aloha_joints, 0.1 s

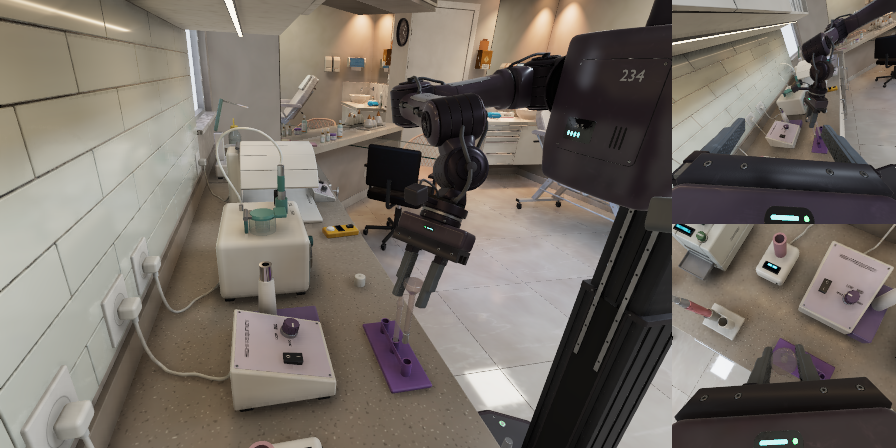R joints 79 12 -87 95 -72 -30 -47, 490 92 173, 37 24 -90, 55 -84 0, 32. L joints 20 120 -58 110 44 59 -106, 423 354 394, 44 -88 -21, -84 -32 -43, 110. Torso joints 863. Camera 719 525 494, -21 -89 -40, -98 21 4
[0.355, 2.092, -1.014, 1.920, 0.762, 1.023, -1.857, 1.00, 1.384, 0.210, -1.525, 1.659, -1.252, -0.522, -0.821, 0.29, 0.863]

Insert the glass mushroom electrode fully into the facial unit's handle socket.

[0.351, 2.091, -1.012, 1.920, 0.760, 1.021, -1.860, 1.00, 1.526, 0.252, -1.556, 1.660, -1.260, -0.388, -0.776, 0.27, 0.864]
